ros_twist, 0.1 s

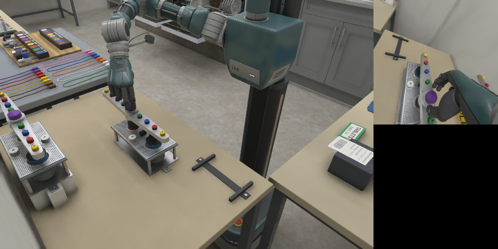R 477 -145 975, -1 0 -100, 51 86 -1, 42, tips 15 18 124, 24 75 125, 6 75 125, -10 40 66, -22 39 60. Base. Camera 834 558 1458, -52 -61 -60, -76 65 -1

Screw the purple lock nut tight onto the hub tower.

twist: {linear: {x: 0.012, y: -0.001, z: -0.001}, angular: {x: 0.05, y: -0.06, z: 1.67}}
gripper: {position: 0.042}
thumb: {thumb_x: 0.000, thumb_y: 0.000, thumb_z: 0.000}
index: {index_x: 0.000, index_y: 0.000, index_z: 0.000}
middle: {middle_x: 0.000, middle_y: 0.000, middle_z: 0.000}
ring: {ring_x: 0.000, ring_y: 0.000, ring_z: 0.000}
little: {little_x: 0.000, little_y: 0.000, little_z: 0.000}
cmd_vel: {linear: {x: 0.000, y: 0.000}, angular: {z: 0.00}}
